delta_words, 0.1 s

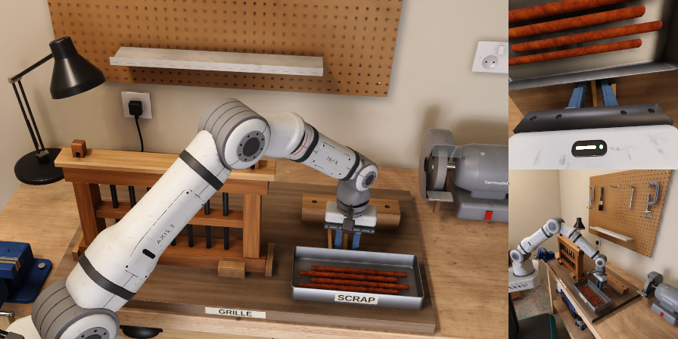R 224 947 1011, 0 100 0, -99 0 15, 26. Camera 1001, 1 58 81, 100 -1 0

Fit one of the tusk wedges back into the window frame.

R right 1 down 10 away 1 tipaway 0
